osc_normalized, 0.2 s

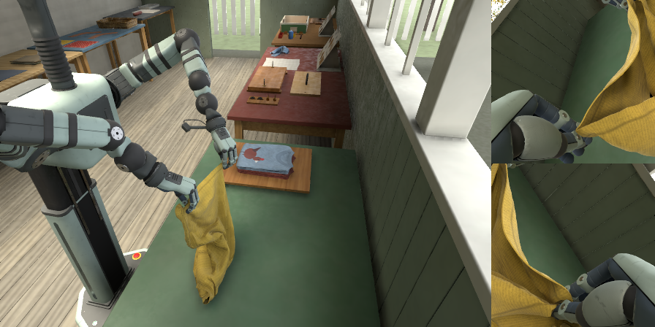R 477 -168 1057, 11 2 -99, 97 22 12, 0, tips 13 34 106, 19 44 106, 3 41 107, -11 38 102. L 522 28 1055, 9 -7 -99, -72 68 -11, 0, tips 12 -43 103, 18 -41 105, 4 -39 105, -10 -39 103. Base. Camera 765 -716 1610, -19 80 -58, 98 22 -2

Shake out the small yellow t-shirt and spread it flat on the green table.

[0.016, 0.022, 0.188, 0.002, -0.024, 0.048, 1.00, 0.000, 0.000, 0.000, 0.000, 0.000, 0.000, 0.000, 0.000, 0.000, 0.000, 0.000, 0.000, -0.006, 0.048, 0.186, -0.017, -0.021, 0.035, 1.00, 0.000, 0.000, 0.000, 0.000, 0.000, 0.000, 0.000, 0.000, 0.000, 0.000, 0.000, 0.000, 0.000, 0.000, 0.000]
